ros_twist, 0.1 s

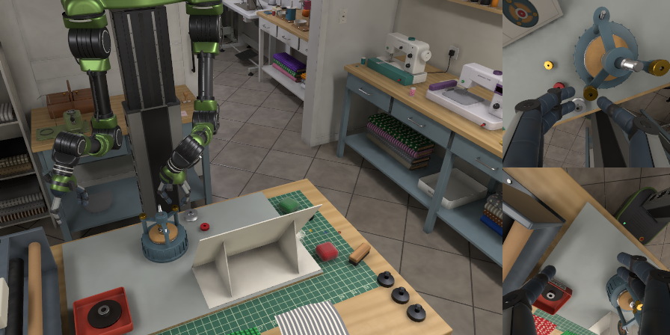R 441 -421 1071, -1 0 -100, -68 73 1, 90, tips 0 -54 146, 12 53 146, -12 53 147. L 484 -74 1029, 0 0 -100, -50 -87 0, 31, tips 0 24 145, 12 -24 146, -12 -23 146. Base. Camera 1696 -335 1971, -76 35 -55, 42 91 0

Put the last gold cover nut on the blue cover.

right_twist: {linear: {x: 0.000, y: 0.000, z: 0.000}, angular: {x: 0.00, y: 0.00, z: 0.00}}
right_gripper: {position: 0.090}
right_thumb: {thumb_x: 0.000, thumb_y: 0.000, thumb_z: 0.000}
right_index: {index_x: 0.000, index_y: 0.000, index_z: 0.000}
right_middle: {middle_x: 0.000, middle_y: 0.000, middle_z: 0.000}
left_twist: {linear: {x: 0.142, y: 0.159, z: -0.015}, angular: {x: -0.01, y: -0.01, z: 0.71}}
left_gripper: {position: 0.036}
left_thumb: {thumb_x: 0.000, thumb_y: 0.017, thumb_z: 0.002}
left_index: {index_x: 0.000, index_y: 0.000, index_z: 0.000}
left_middle: {middle_x: 0.000, middle_y: 0.000, middle_z: 0.000}
cmd_vel: {linear: {x: 0.000, y: 0.000}, angular: {z: 0.00}}
